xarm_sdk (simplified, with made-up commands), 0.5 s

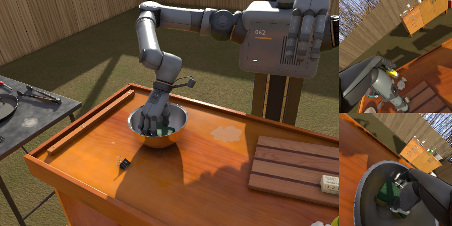R 532 -305 48, 0 1 -100, 98 -20 0, 42, tips 17 16 124, 26 75 125, 6 73 125, -15 75 122. L 536 80 394, 0 0 -100, -100 0 0, 96, tips 17 13 122, 29 -106 123, 6 -107 125, -18 -107 121. Camera 1245 103 670, -74 -38 -56, -41 91 -7
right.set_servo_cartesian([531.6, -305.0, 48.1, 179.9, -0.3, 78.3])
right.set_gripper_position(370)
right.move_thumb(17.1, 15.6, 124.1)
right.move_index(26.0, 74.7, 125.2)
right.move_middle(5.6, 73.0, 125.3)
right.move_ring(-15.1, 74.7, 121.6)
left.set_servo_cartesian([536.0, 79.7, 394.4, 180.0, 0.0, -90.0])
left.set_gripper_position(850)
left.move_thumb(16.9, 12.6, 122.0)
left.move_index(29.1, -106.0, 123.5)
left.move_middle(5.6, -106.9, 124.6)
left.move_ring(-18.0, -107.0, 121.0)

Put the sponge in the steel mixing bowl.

right.set_servo_cartesian([530.8, -304.5, 43.4, 179.8, -0.3, 78.2])
right.set_gripper_position(237)
right.move_thumb(16.8, 23.3, 123.5)
right.move_index(25.9, 71.3, 124.9)
right.move_middle(5.6, 70.7, 124.8)
right.move_ring(-15.0, 73.0, 121.4)
left.set_servo_cartesian([535.8, 79.7, 394.4, 180.0, 0.0, -90.0])
